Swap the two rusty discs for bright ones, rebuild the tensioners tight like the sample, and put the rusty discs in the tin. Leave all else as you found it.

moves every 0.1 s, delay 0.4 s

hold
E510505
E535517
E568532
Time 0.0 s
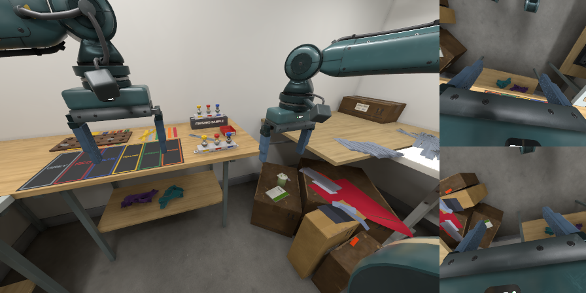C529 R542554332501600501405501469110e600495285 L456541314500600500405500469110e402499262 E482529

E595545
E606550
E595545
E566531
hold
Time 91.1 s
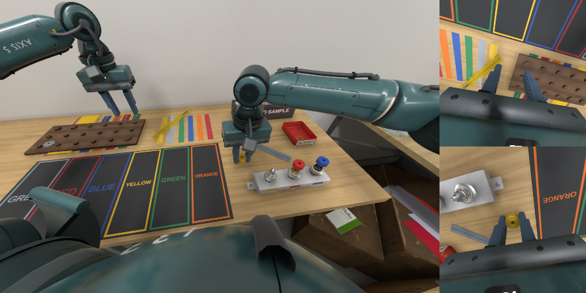C545 R517581319500600500401500488024e585528290 L428563350500600500401500483043e382524292 E515545

R530498479
R525501483
R517507488
R509510493
R504509497
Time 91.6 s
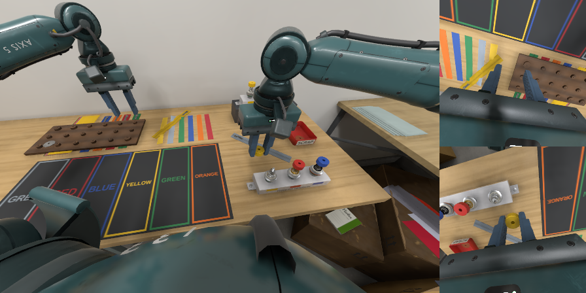C545 R526569313500600500401500488024e596521284 L428563350500600500401500483043e382524292 E515545

R501506500
hold
R500501500
R500501500
hold
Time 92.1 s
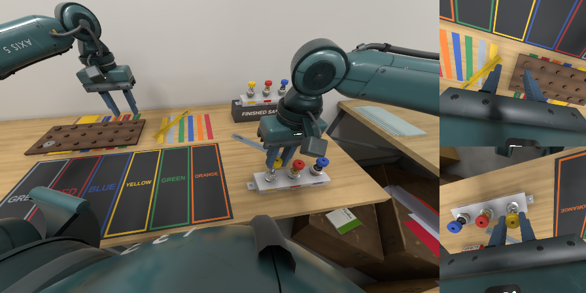C545 R536571305500600500401500488024e604524278 L428563350500600500401500483043e382524292 E515545

hold
hold
R500503500
R500506500
R500506500
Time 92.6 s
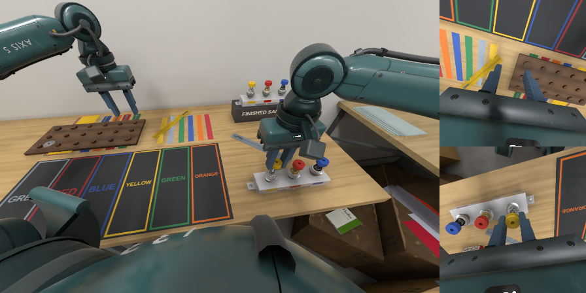C545 R536572305500600500401500488024e604524279 L428563350500600500401500483043e382524292 E515545

R500505500
R500504500
R500503500
R500503500
hold
R500502500
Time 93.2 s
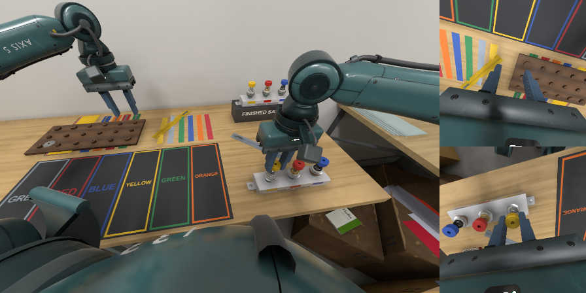C545 R536575305500600500401500488024e604525279 L428563350500600500401500483043e382524292 E515545

hold
hold
R500501500500523500500e500495499
R500501500501546500500
R500501500501555500500
R500501500501555500500e500492498
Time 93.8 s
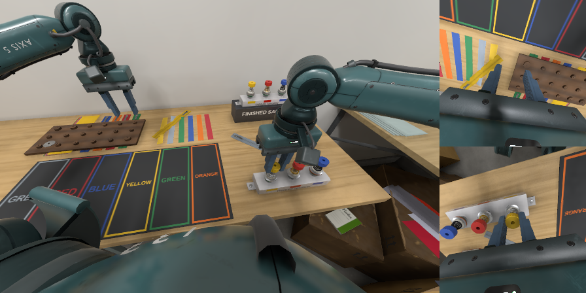C545 R536576305500600500401500488024e604526279 L428563350500600500401500483043e382524292 E515545

R500501500501555500500
R500501500501555500500
R501501500501555500500
R501501499501551499500e499490498
R501501499501532499500
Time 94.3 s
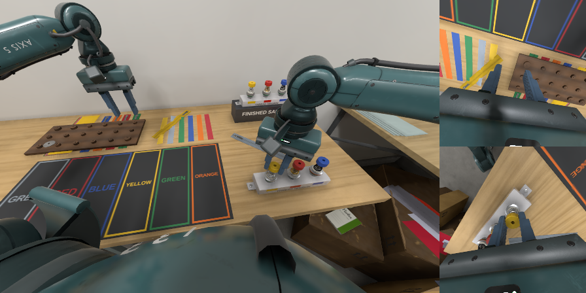C545 R535576305500600500419500559024e604523278 L428563350500600500401500483043e382524292 E515545

R501501499501512499500
hold
hold
R501501499500499500513
hold
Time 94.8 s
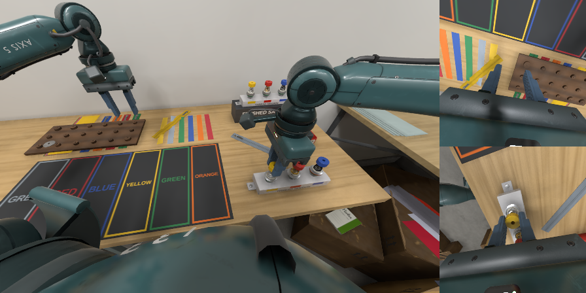C545 R535576306499600500495500600024e604519277 L428563350500600500401500483043e382524292 E515545

hold
hold
R500499500500496500500
R500500501500478500500
R499500501500459500500
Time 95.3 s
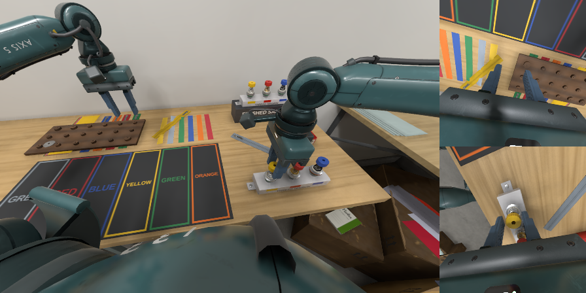C545 R536577305499600500497500600037e604519277 L428563350500600500401500483043e382524292 E515545

R499500501500450500500
R500500500499448500500
R500500500499448500500e500505501
R500500500499448500500
R500500500500448500500
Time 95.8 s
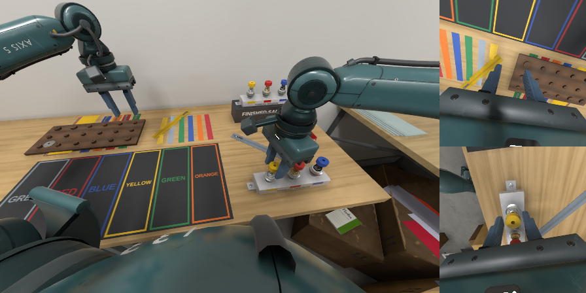C545 R535576306499600500465500594037e604521278 L428563350500600500401500483043e382524292 E515545

R500500500500448500500
R500500500499448500500
R500500500499448500500e500504501
R500501500499448500500
R500500500500447500500
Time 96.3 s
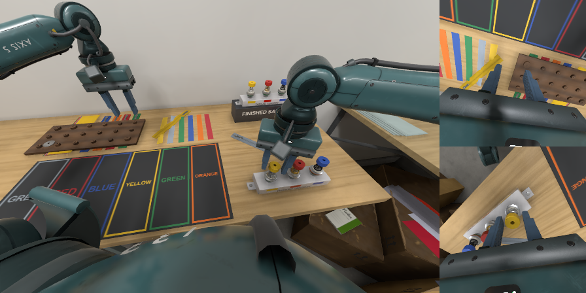C545 R535576306499600500403499524037e604525278 L428563350500600500401500483043e382524292 E515545

R500500500500447500500
R500500500499448500500
R500500500499448500500e499502501
R500500500500448500500
R500500500500448500500
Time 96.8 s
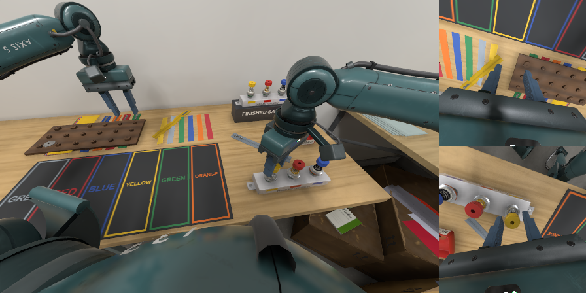C545 R535576306500600500427499432037e604528279 L428563350500600500401500483043e382524292 E515545

R500500500499448500500
R500500500499448500500
R500500500500448500500e500501500
R500500500500448500500
R500500500500448500500
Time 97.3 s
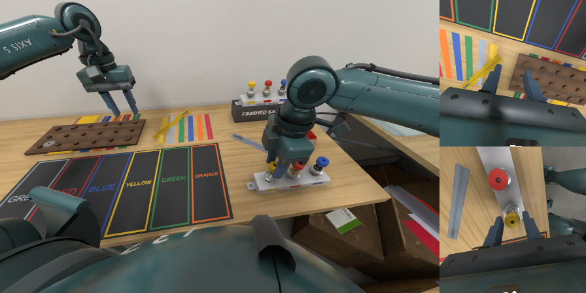C545 R535576306500600500516500401037e604531280 L428563350500600500401500483043e382524292 E515545

R500500500499448500500
R500500500499448500500
R500500501500448500500
R500501500500448500500
R500500500499447500500e500501500
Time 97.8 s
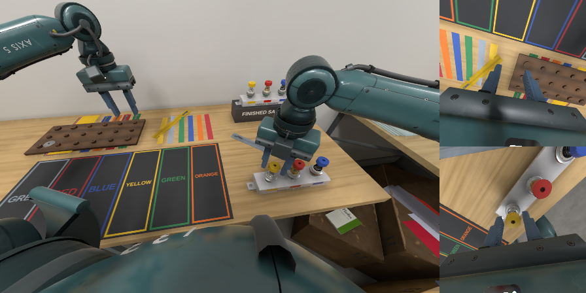C545 R536576306500600500591500458037e604533280 L428563350500600500401500483043e382524292 E515545

R500500500499451500500
R500500500500470500500
R500500500500489500500
hold
R500500500500500500463
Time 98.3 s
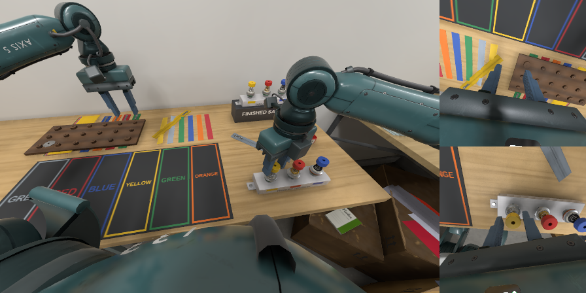C545 R536577306500600500590499543037e603536281 L428563350500600500401500483043e382524292 E515545

hold
hold
hold
hold
hold
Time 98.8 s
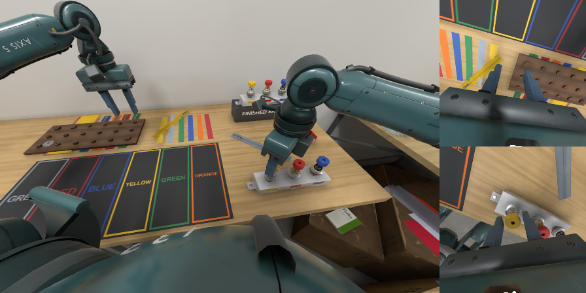C545 R536576306500600500568499573037e603536281 L428563350500600500401500483043e382524292 E515545

R499500500500504500500
R500500500500522500500
R500500500500541500500
R500500500501550500500
R499500500501552500500e502495499
R499500500501553500500
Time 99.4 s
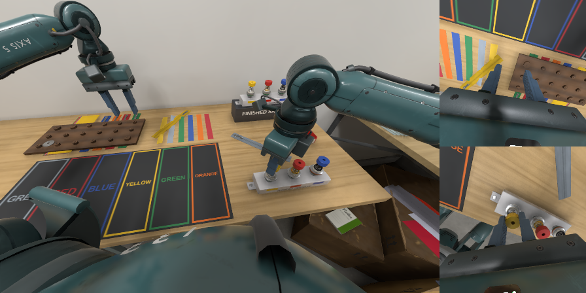C545 R536576306501600500570499572024e603536281 L428563350500600500401500483043e382524292 E515545

R499500500501552500500
R499500500501552500500e501495499
R499500500501552499500
R499500500501552499500
R499500500501552500500e500493499
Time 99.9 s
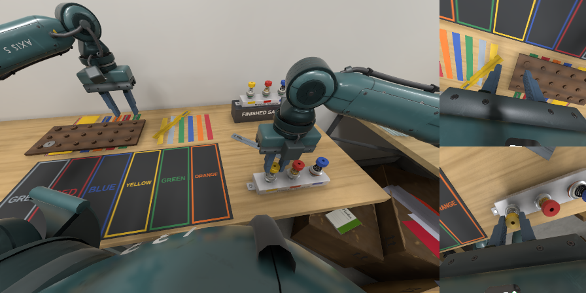C545 R536577306500600500600500491024e603535280 L428564350500600500401500483043e382524292 E515545

R499500500501552500500
R499500500501552500500
R499500500501552500500
R499500500501553500500
R499500500501553500500e500493499
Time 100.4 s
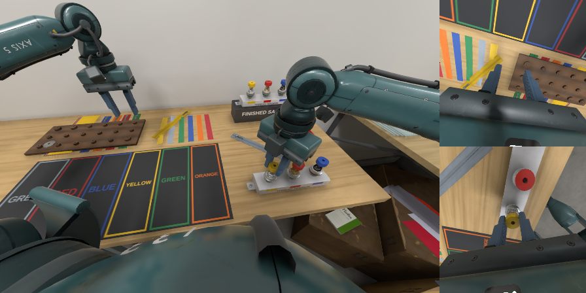C545 R536577306500600499548500413024e604532280 L428563350500600500401500483043e382524292 E515545

R499500500501552499500
R499500500501552499500
R499500500501552500500
R499500500501552500500e499493499
R499500500501552499500
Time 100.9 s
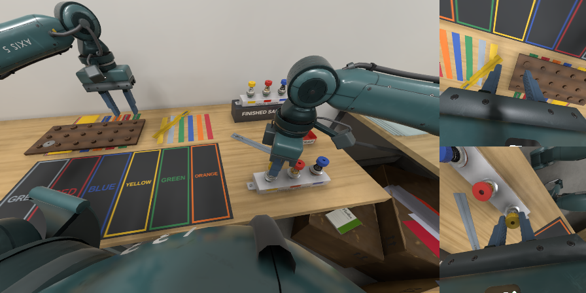C545 R536577306500600499454499411024e604529279 L428563350500600500401500483043e382524292 E515545

R499500500502552499500
R499500500502552499500e499491499
R499500500501552500500
R499500500501552500500
R499500500501552500500e498492499
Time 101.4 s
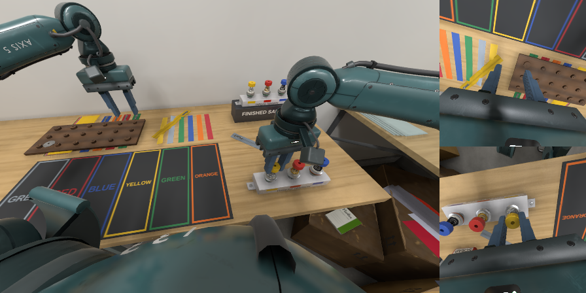C545 R536577306499600499401499489024e604526279 L428563350500600500401500483043e382524292 E515545

R500500500501552500500
R500500500501552499500
R500500500501549499500
R500500500501531500500
hold
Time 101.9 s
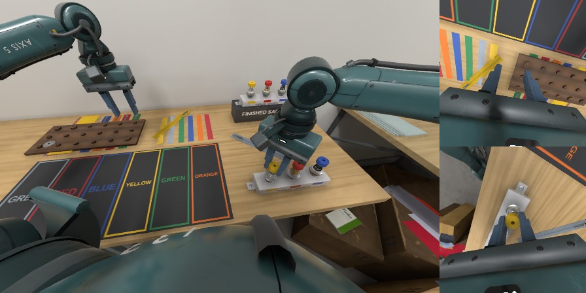C545 R535577306499600500435500576024e604523278 L428563350500600500401500483043e382524292 E515545

hold
hold
R500500500501500500513
hold
hold
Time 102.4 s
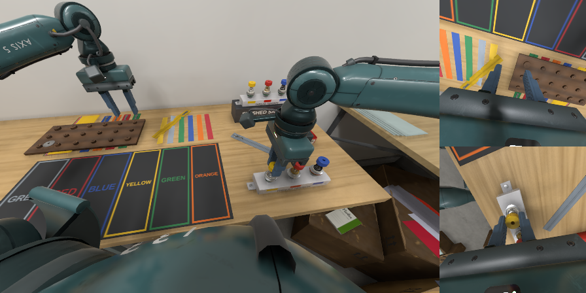C545 R535576306500600500497500600024e604520278 L428563350500600500401500483043e382524292 E515545

R500500500500500500500
R500500500500488500500e499498500
R500500500499467500500
R500500500499453500500
R500500501499449500500
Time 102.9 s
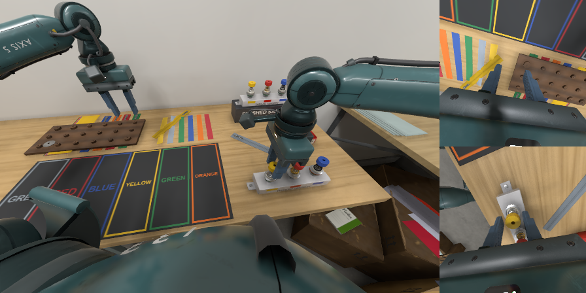C545 R535577306500600501496499600037e604520278 L428563350500600500401500483043e382524292 E515545

R500500500500448500500
R500500500500448500500e500505501
R500500500499448500500
R500500500499448500500
R500500500499448500500
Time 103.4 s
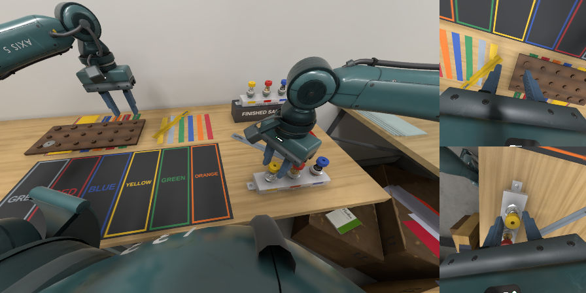C545 R536577306500600500440500580037e604523278 L428563350500600500401500483043e382524292 E515545

R500500500500448500500e499503501
R500500500500448500500
R500500500499448500500
R500500500499448500500
R500500500500447500500
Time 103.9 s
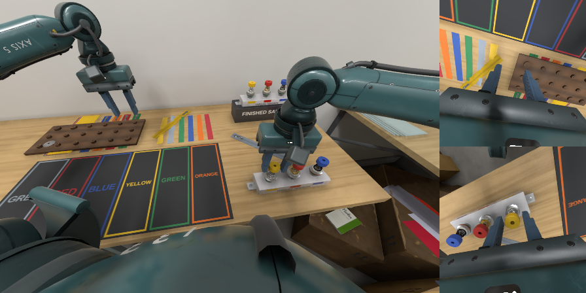C545 R536577306500600500400499494037e604526279 L428563350500600500401500483043e382524292 E515545

R500500500500447500500
R500500500499448500500e499502501
R500500500499448500500
R500500500500448500500
R500500500500448500500
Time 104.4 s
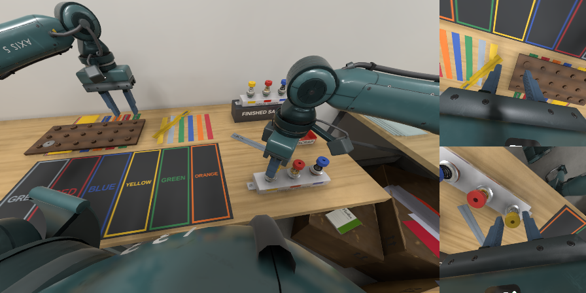C545 R535576306500600500441499419037e604530279 L428563350500600500401500483043e382524292 E515545

R500500500500448500500
R500500500499448500500e499503501
R500500500499448500500
R500500500500448500500
R500500500500448500500
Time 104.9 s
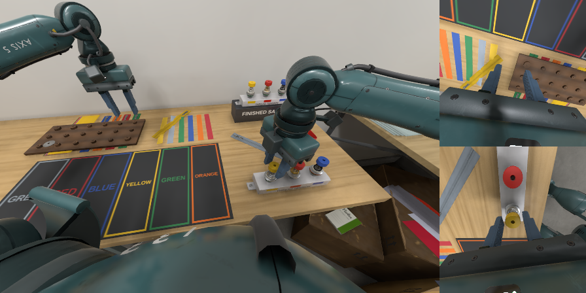C545 R535576306500600500544500410037e604532280 L428563350500600500401500483043e382524292 E515545

R500500501500448500500e500502500
R500500501499448500500
R500500500499448500500
R500500500500448500500
R500500500500459500500
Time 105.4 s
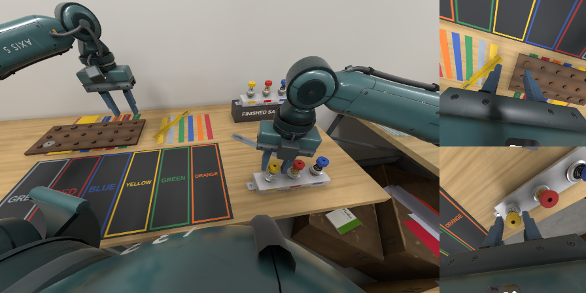C545 R535577306500600500599500486037e603535281 L428563350500600500401500483043e382524292 E515545

R500500500500480500500
hold
hold
R500500500500500500463
hold
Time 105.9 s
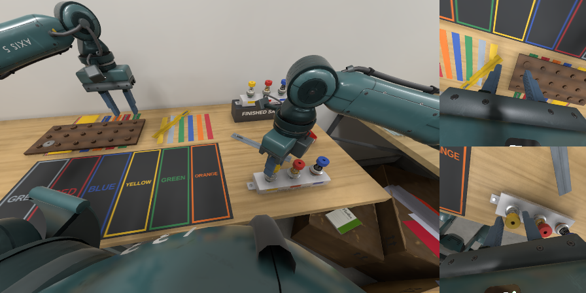C545 R536576306500600501571499570037e603536281 L428563350500600500401500483043e382524292 E515545

hold
hold
hold
hold
R500500500500512500500
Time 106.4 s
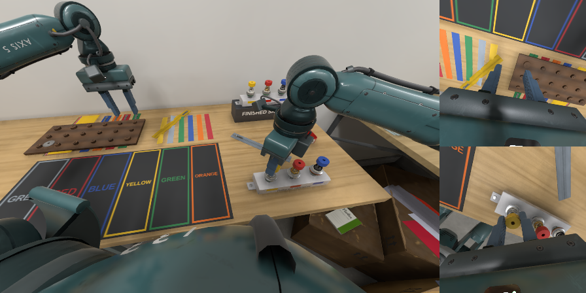C545 R535576306500600501568499573028e603537281 L428563350500600500401500483043e382524292 E515545

R500500500500533500500e502496499
R500500500500547500500
R500500499500551500500
R500500499501552500500e501495499
R500500499501552500500
R499500499501552500500
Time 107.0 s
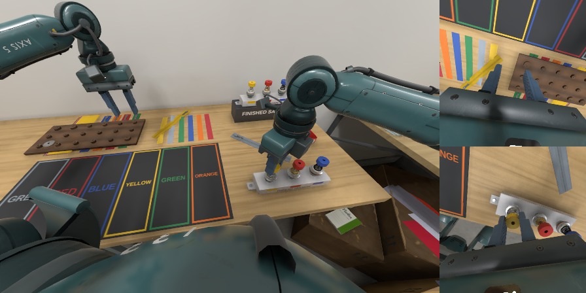C545 R535577306500600500583500556024e603536281 L428563350500600500401500483043e382524292 E515545

R499500499500552500500e499495500
R499500499500552500500
R499500499501552500500
R499500499501552499500e499493500
R498500499501552500500
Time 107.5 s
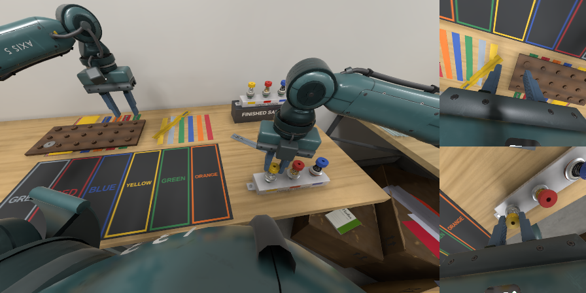C545 R536577306500600500593500463024e604535280 L428564350500600500401500483043e382524292 E515545

R498500500500552500500
R498501500501552500500
R498501500501552500500e500492499
R498501500501552500500
R498501501501552500500
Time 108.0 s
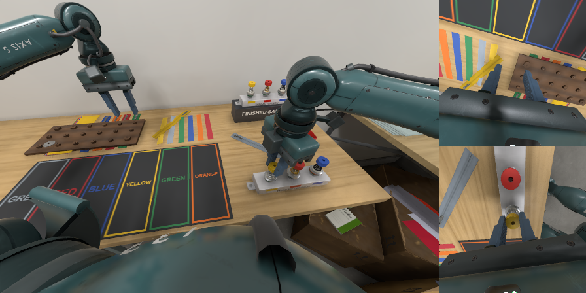C545 R536577306500600500521500402024e604531280 L428563350500600500401500483043e382524292 E515545

R498501501501552500500
R498501501502553500500
R499501501502553500500e500491498
R499501501501552500500
R499501501501552500500
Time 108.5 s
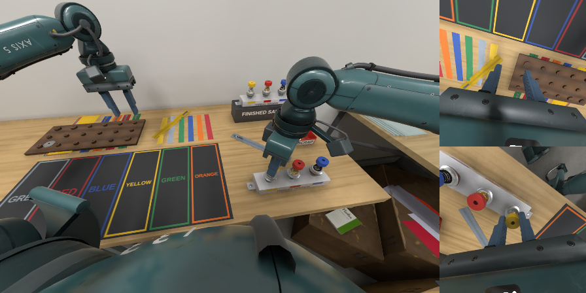C545 R536577306500600499438499422024e604529279 L428563350500600500401500483043e382524292 E515545

R499501502501552499500
R499501501502552499500
R500501501502552499500e498491499
R500501501501552499500
R500501501501552500500
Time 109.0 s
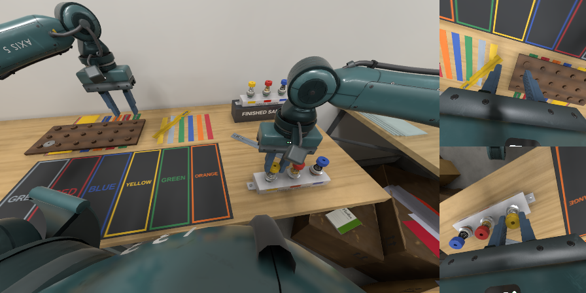C545 R536577305499600499402499518024e604525279 L428563350500600500401500483043e382524292 E515545

R500501501501552500500
R501501501501541499500e499493499
R501501500501520499500
hold
hold
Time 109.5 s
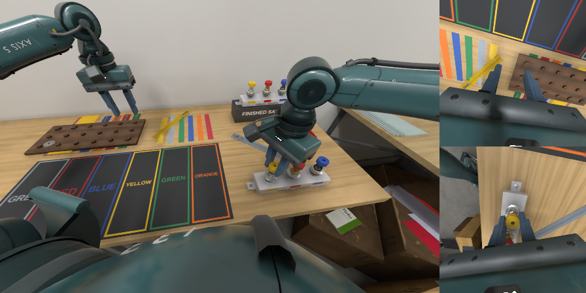C545 R535577306499600500460500592024e604522278 L428563350500600500401500483043e382524292 E515545

hold
R501501500501500500513
hold
hold
hold
R499500500500488499500
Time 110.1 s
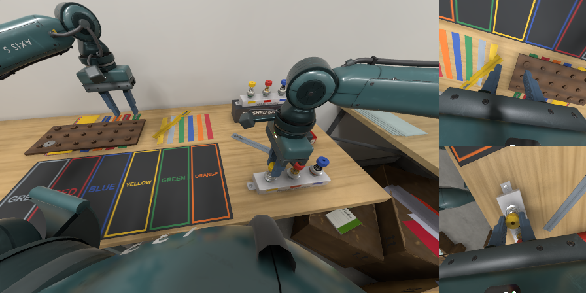C545 R535577306499600500497500600024e604520278 L428563350500600500401500483043e382524292 E515545

R499500500499467500500
R499500500499453500500
R500500500499448500500e500504501
R500500500499447500500
R500499501500448500500
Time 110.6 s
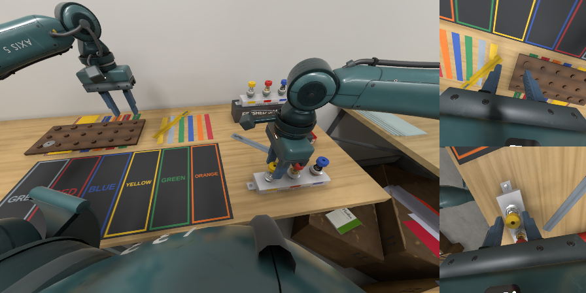C545 R535577306500600501490499600037e604521278 L428563350500600500401500483043e382524292 E515545

R500500500500448500500
R500500500499448500500
R500500500499448500500
R500500500499448500500e500504501
R500500500499448500500
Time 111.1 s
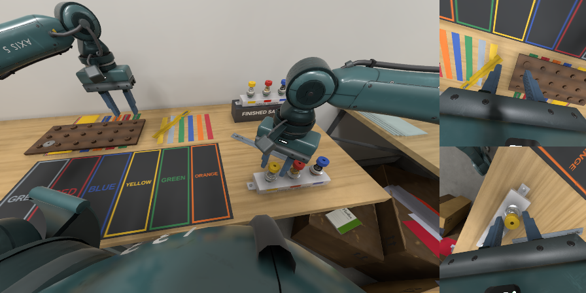C545 R535577306500600500414500551037e604524278 L428563350500600500401500483043e382524292 E515545

R500500500500448500500
R500500500500448500500
R500500500499448500500
R500500500499448500500e499502501
R500500500500448500500
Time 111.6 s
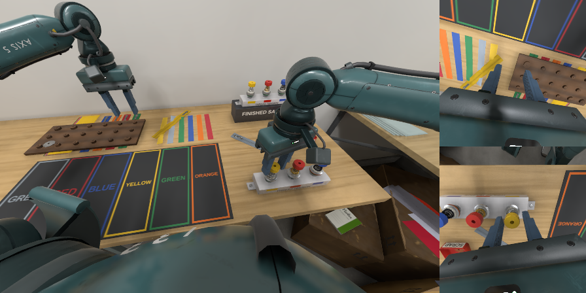C545 R535577306500600499410499457037e604528279 L428563350500600500401500483043e382524292 E515545

R500500500500447500500
R500500500499447500500
R500500500499448500500
R500500500500448500500
R500500500500448500500e500502500
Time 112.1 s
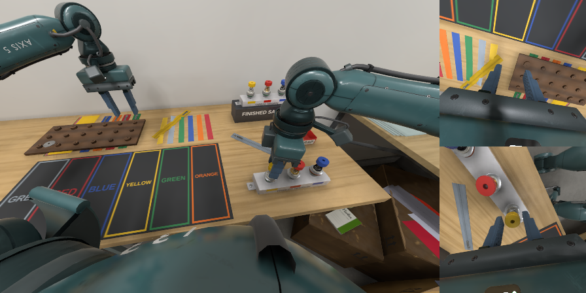C545 R535577306500600500486500401037e604530280 L428563350500600500401500483043e382524292 E515545

R500500500499448500500
R500500500499448500500
R500500500500448500500
R500500500500448500500e500501500
R500500500499448500500
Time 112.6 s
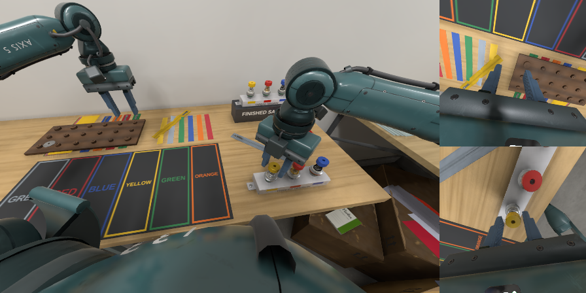C545 R535577306500600500575500434037e604533280 L428563350500600500401500483043e382524292 E515545

R500500501499448500500
R500500501500448500500
R500500500500459500500
R500500499500480500500
hold
